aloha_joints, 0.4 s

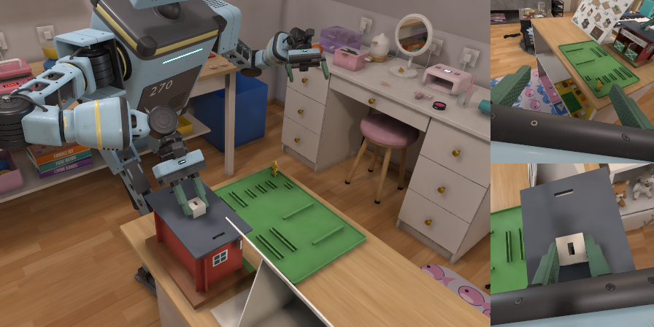R joints 123 69 -100 125 -131 73 80, 541 -349 938, 63 -16 -76, -27 -96 -1, 34. L joints 19 49 31 131 -82 62 -32, 443 320 1022, 65 -69 -31, -75 -66 -9, 110. Torso joints 389. Base. Camera 1041 -848 1551, -48 66 -57, 79 61 4
[0.327, 0.860, 0.536, 2.278, -1.440, 1.080, -0.556, 1.00, 2.153, 1.203, -1.753, 2.181, -2.292, 1.275, 1.393, 0.31, 0.389, 0.000, 0.000, 0.000]

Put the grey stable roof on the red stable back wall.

[0.331, 0.863, 0.540, 2.280, -1.437, 1.081, -0.551, 1.00, 2.184, 1.197, -1.807, 2.179, -2.309, 1.253, 1.411, 0.00, 0.387, 0.000, 0.000, 0.000]
